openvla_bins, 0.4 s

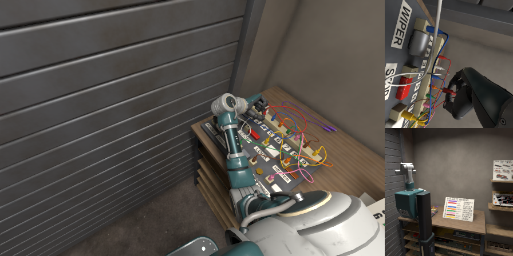R 305 -52 683, 85 50 17, 32 -75 58, 1, tips 16 35 106, 19 56 108, 6 46 62, -10 43 55, -22 42 50. Base. Head -25 52. Camera 1493, 0 -61 -79

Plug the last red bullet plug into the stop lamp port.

118 134 140 131 131 126 0 128 128 128 128 128 128 128 128 128 128 128 128 128 128 128 128 128 128 128 128
